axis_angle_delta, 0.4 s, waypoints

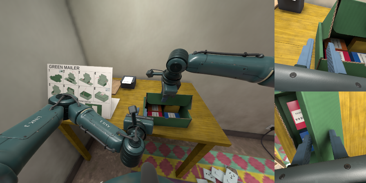R 492 -88 941, 31 2 -95, 95 0 31, 35. L 427 17 894, 96 -8 -27, -8 -100 -1, 26. Base. Camera 116 8 1232, 81 8 -58, 10 -100 0

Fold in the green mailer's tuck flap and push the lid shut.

right position: -1.6 -0.1 -2.7; rotation: 0.01 -1.00 -0.03 13.7; gripper: 3.4
left position: 1.1 3.6 1.2; rotation: -0.89 0.26 0.36 29.0
base: 0.0 0.0 0.0
